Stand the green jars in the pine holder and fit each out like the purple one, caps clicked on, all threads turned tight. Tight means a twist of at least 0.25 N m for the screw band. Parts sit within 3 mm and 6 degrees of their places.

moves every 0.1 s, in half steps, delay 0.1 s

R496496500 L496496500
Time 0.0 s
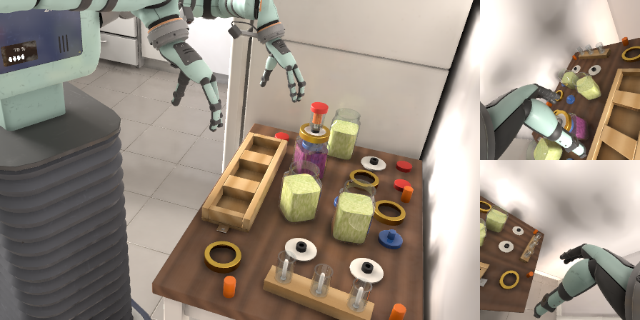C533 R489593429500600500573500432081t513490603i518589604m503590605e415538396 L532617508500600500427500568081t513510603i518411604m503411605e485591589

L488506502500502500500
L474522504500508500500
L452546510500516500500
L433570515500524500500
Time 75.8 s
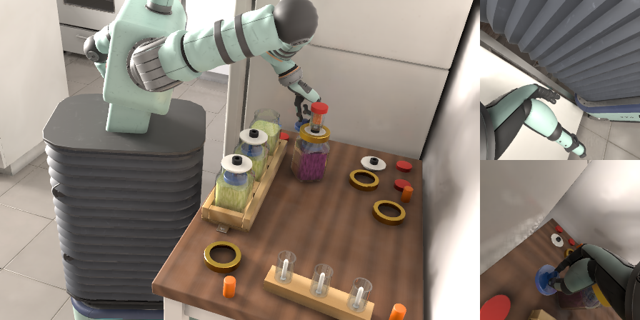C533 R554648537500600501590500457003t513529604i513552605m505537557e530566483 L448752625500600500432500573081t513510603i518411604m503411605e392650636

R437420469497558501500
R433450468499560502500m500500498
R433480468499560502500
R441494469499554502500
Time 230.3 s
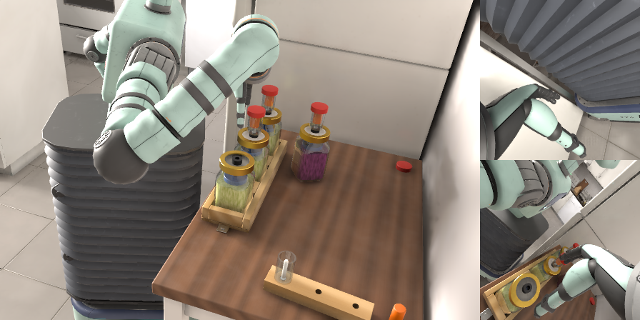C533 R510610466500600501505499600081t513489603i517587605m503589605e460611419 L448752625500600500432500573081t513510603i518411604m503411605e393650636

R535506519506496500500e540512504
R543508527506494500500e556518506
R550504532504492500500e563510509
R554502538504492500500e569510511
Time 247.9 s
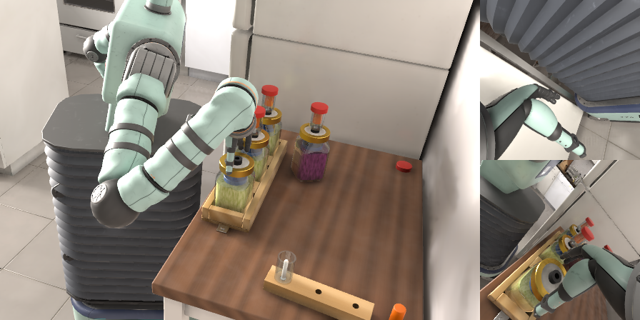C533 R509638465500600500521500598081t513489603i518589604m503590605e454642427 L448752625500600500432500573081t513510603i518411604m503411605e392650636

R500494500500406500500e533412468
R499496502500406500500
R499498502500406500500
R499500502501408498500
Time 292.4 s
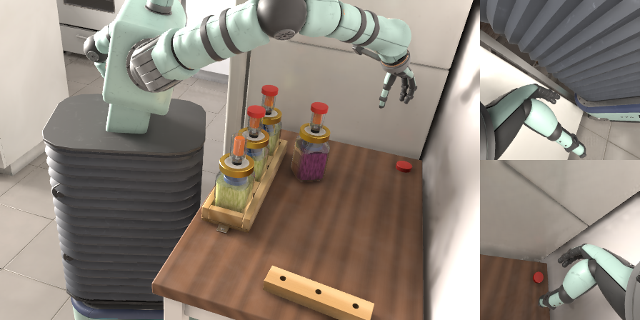C533 R606626519500600499584501554066t513500605i517578606m504579605e525563472 L448752625500600500432500573081t513510603i518411604m503411605e392650636

R554608512501508498500
R554606512501508498500
R549598512499508497500
R541584511499506497500
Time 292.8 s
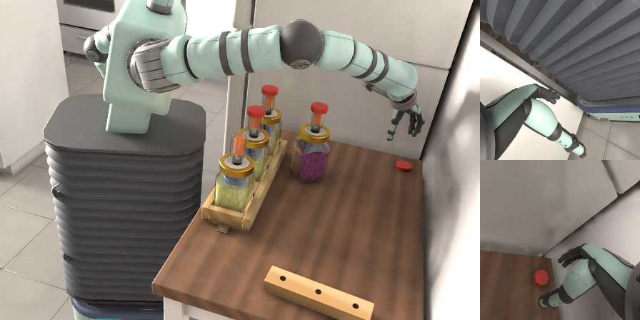C533 R617647521499600500587501550066t513500605i517578606m504579605e536581481 L448752625500600500432500573081t513510603i518411604m503411605e392650636

R529560508501504498500
R518538503
R508518501499502497500
hold
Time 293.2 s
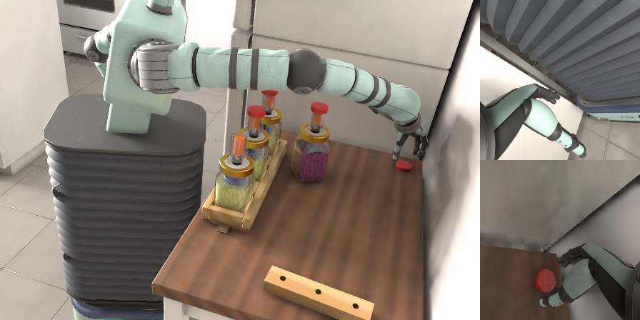C533 R625665523499600500589501546066t513500605i517578606m504579605e540597489 L448752625500600500432500573081t513510603i518411604m503411605e392650636

hold
hold
R498508499t500503500i500498500m500497500
R498520499t500505500i500496500m500495500
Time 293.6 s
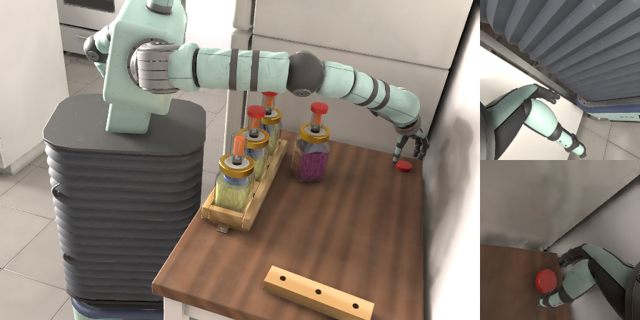C533 R626666523500600499589500546066t513500605i517578606m504579605e540598489 L448752625500600500432500573081t513510603i518411604m503411605e392650636

R498524499
R496522498t500505500i500496500m500495500
R496510498t500505500i500496500m500495500
Ri500496500m500495500
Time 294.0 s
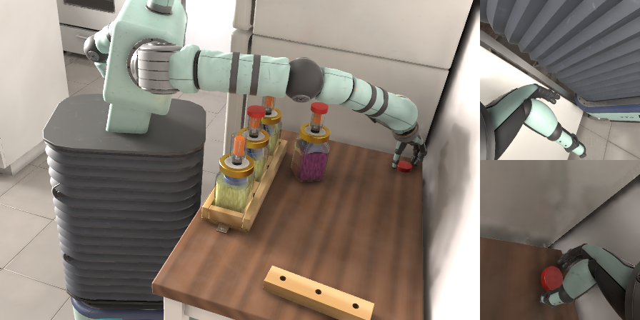C533 R626671523500600499589501546057t513505605i517574605m504574605e541602490 L448752625500600500432500573081t513510603i518411604m503411605e392650636

Rt500504500i500496500m500495500
Rt500504500i500496500m500495500
Rt500504500i500495500m500495500
Rt500504500i500495500m500495500
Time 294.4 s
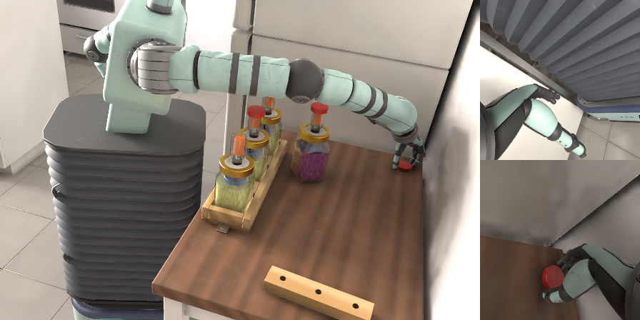C533 R626672523500600499589500546046t513509605i517569605m504568606e541602490 L448752625500600500432500573081t513510603i518411604m503411605e392650636

Rt500504500i500495500m500495500
Rt500504500i500495500m500495500
Rt500501500i500495500m500497500
R496494498i500499500m500499500
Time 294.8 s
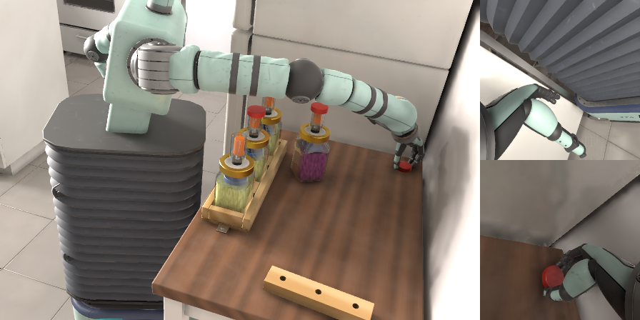C533 R626672523500600499589500546038t513513605i517564606m504563606e541602490 L448752625500600500432500573081t513510603i518411604m503411605e392650636

R494476498t500506499i500498499m500498499
R485456494500496500500t500511499i500496499m500497499
R455442479500484500500t501512498i500494499
R423436461500474500500m500496499
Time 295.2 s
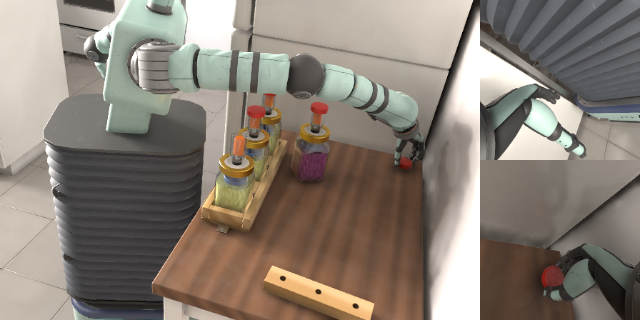C533 R625667523500600499588500547037t513513604i517563605m504562605e540597488 L448752625500600500432500573081t513510603i518411604m503411605e392650636

R405432452502470501500t501512498i500492499m500495499
R400434450502466501500
R397436451501464503500
R397436451501464503500
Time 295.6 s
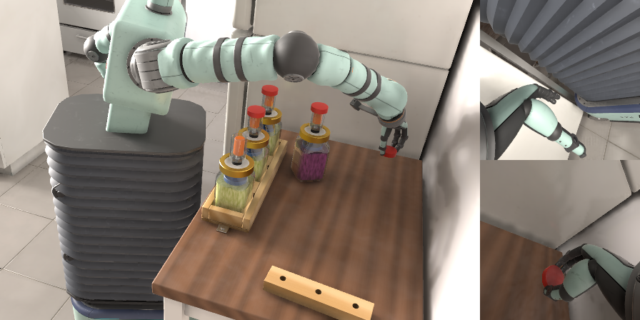C533 R606654513501600500576499565035t513514604i518563605m503562606e530579466 L448752625500600500431500573081t513510603i518411604m503411605e392650636

R397436451499464502500
R397436451499464502500
R399436451500466504500
R398438449500466504500
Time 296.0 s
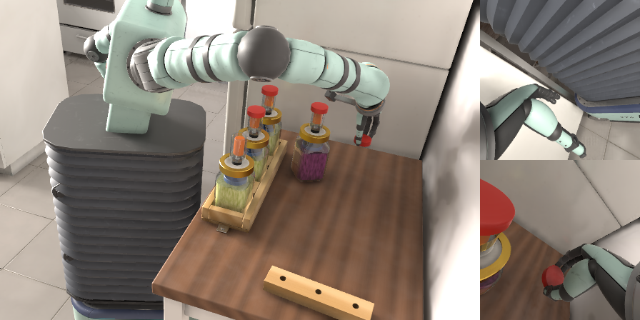C533 R584640502502600500556499583035t513514604i518563605m503562606e513573446 L448752625500600500432500573081t513510603i518411604m503411605e392650636

R396442448499464502500
R393446449499462502500
R390456446498462504500
R389466445498462504500
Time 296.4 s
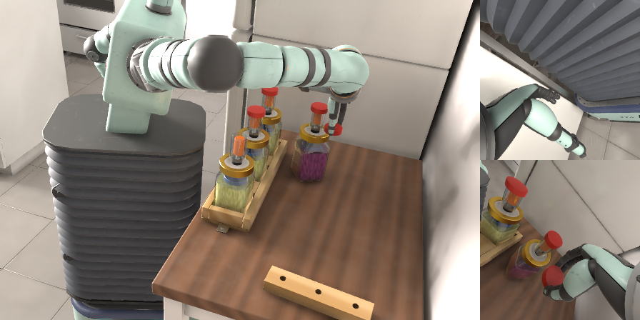C533 R561628491502600500532500595035t513514604i518563605m503562606e493574433 L448752625500600500432500573081t513510603i518411604m503411605e392650636

R389470445501460503500
R389470445501460503500
R386470446498460504500
R388472447498460504500
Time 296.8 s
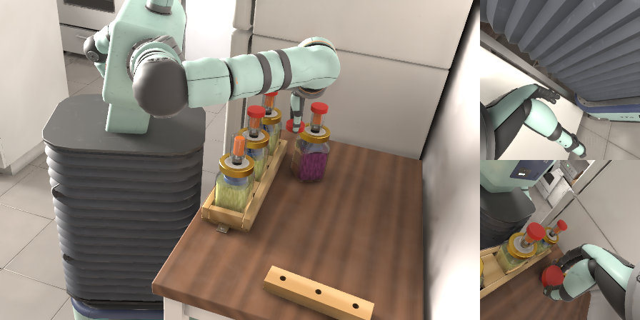C533 R540622480502600500507500600035t513514604i518563605m503562606e473582424 L448752625500600500432500573081t513510603i518411604m503411605e393650636

R397480451498464504500e432548491
R412490457499470502500
R435498469501476503500
R456504480498484504500
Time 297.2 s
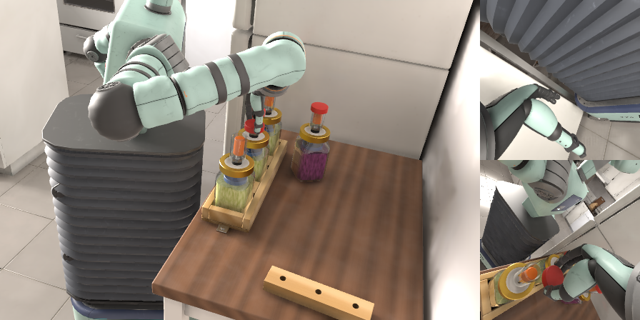C533 R515618468502600500478500598035t513514604i518563605m503562606e457593422 L448752625500600500432500573081t513510603i518411604m503411605e393650636

R478502491498492504500
Rt499509499i499494499
Rt499508499
Ri500495499
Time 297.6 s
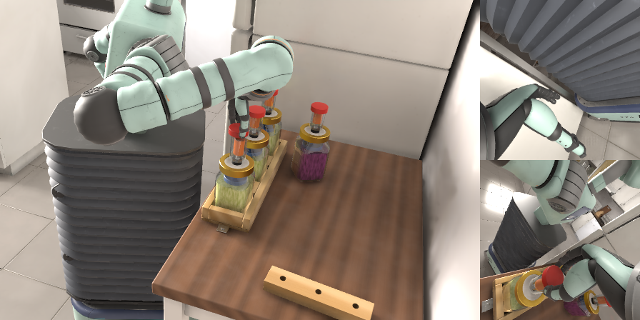C533 R509619465500600500471500596035t513514604i518563605m503562606e453594423 L448752625500600500432500573081t513510603i518411604m503411605e393650636

Ri500495499m501496499
hold
R499498502
hold
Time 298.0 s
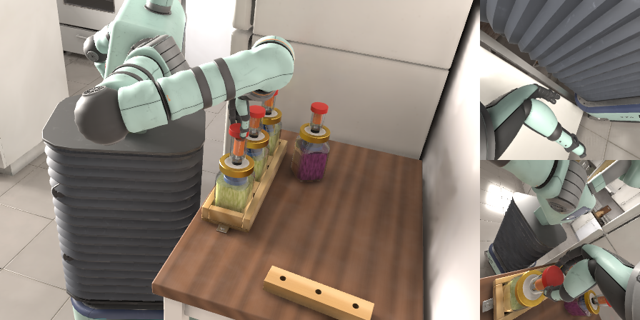C533 R509619465500600500471500596036t512514604i518562605m504562606e453594423 L448752625500600500432500573081t513510603i518411604m503411605e393650636

hold
R500498504
R501502507
R500510504
R499514502t501509499m500496499
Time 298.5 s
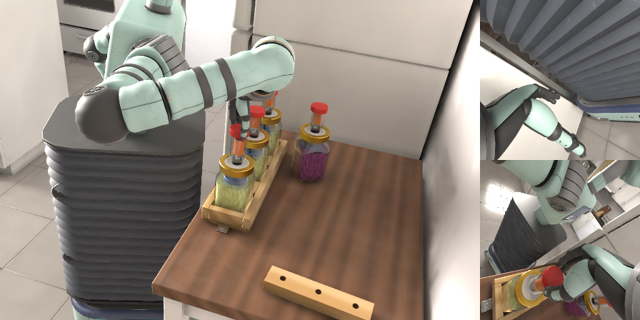C533 R509620466500600500470500596036t512513604i518562605m504562606e453594423 L448752625500600500432500573081t513510603i518411604m503411605e393650636

R499508502
hold
hold
Rt501507499i500496499m500497499
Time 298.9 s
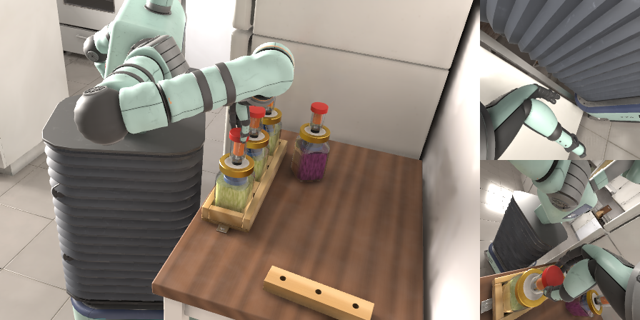C533 R509622466500600500470500596036t513513605i518562605m504562606e453594423 L448752625500600500432500573081t513510603i518411604m503411605e393650636

Rt500502500i500499500m500499500
R499494502t500499500i500501500m500501500
Rt500499500m500502500
R500494500t500498500i500502500m500502500
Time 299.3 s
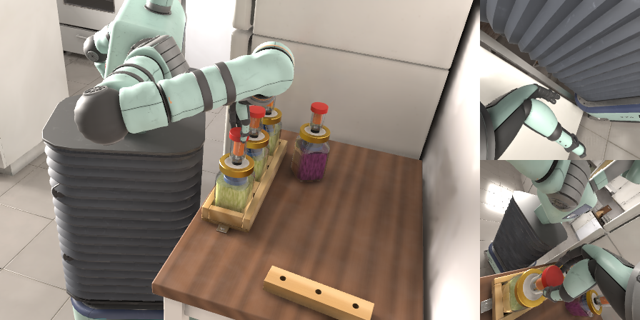C533 R509622466500600500471500596038t513512605i518563605m504562606e453594423 L448752625500600500432500573081t513510603i518411604m503411605e393650636

R498494499t500498500i500503500m500503500
R497490501t500495500i500506500m500507500
R499484502t500496500i500506500m500507500
R500482500t500498500
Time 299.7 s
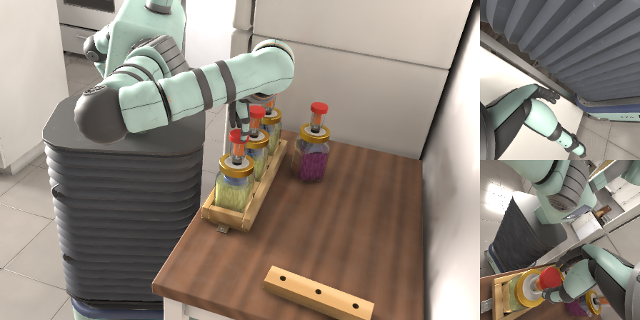C533 R509620466500600500471500596046t513509605i518568605m504567606e453594423 L448752625500600500432500573081t513510603i518411604m503411605e393650636

R499486497
R498492499
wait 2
R499496502t500506500i500494500m500494500
R499494502t500512500i500489500m500488500
